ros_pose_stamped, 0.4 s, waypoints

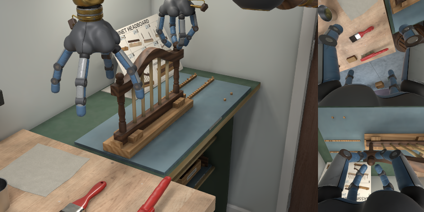R 639 -217 289, 0 0 -100, 91 42 0, 42, tips 0 -31 179, 31 0 179, 0 31 179, -31 0 179. L 746 382 349, 0 0 -100, 0 -100 0, 195, tips 0 110 179, 110 0 179, 0 -110 179, -110 0 179. Base. Camera 399 1294 777, 18 -88 -44, -98 -20 -1
right_pose: {position: {x: 0.6387, y: -0.2169, z: 0.2888}, orientation: {x: 0.540, y: 0.842, z: 0.000, w: 0.001}}
right_gripper: {position: 0.0417}
right_thumb: {thumb_x: 0.0000, thumb_y: -0.0308, thumb_z: 0.1791}
right_index: {index_x: 0.0311, index_y: -0.0001, index_z: 0.1789}
right_middle: {middle_x: 0.0001, middle_y: 0.0305, middle_z: 0.1786}
right_ring: {ring_x: -0.0307, ring_y: 0.0000, ring_z: 0.1791}
left_pose: {position: {x: 0.7457, y: 0.3823, z: 0.3492}, orientation: {x: 1.000, y: 0.000, z: -0.001, w: 0.001}}
left_gripper: {position: 0.1954}
left_thumb: {thumb_x: 0.0000, thumb_y: 0.1097, thumb_z: 0.1788}
left_index: {index_x: 0.1098, index_y: 0.0000, index_z: 0.1788}
left_middle: {middle_x: 0.0000, middle_y: -0.1098, middle_z: 0.1788}
left_ring: {ring_x: -0.1098, ring_y: 0.0000, ring_z: 0.1788}
base: {forward: 0.0000, left: 0.0000, turn_left: 0.000}

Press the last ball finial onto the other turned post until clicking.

right_pose: {position: {x: 0.6008, y: -0.2149, z: 0.3402}, orientation: {x: 0.540, y: 0.842, z: 0.000, w: 0.001}}
right_gripper: {position: 0.0418}
right_thumb: {thumb_x: 0.0000, thumb_y: -0.0313, thumb_z: 0.1785}
right_index: {index_x: 0.0313, index_y: -0.0001, index_z: 0.1784}
right_middle: {middle_x: 0.0001, middle_y: 0.0314, middle_z: 0.1787}
right_ring: {ring_x: -0.0307, ring_y: 0.0000, ring_z: 0.1787}
left_pose: {position: {x: 0.7456, y: 0.3823, z: 0.3492}, orientation: {x: 1.000, y: 0.000, z: -0.001, w: 0.000}}
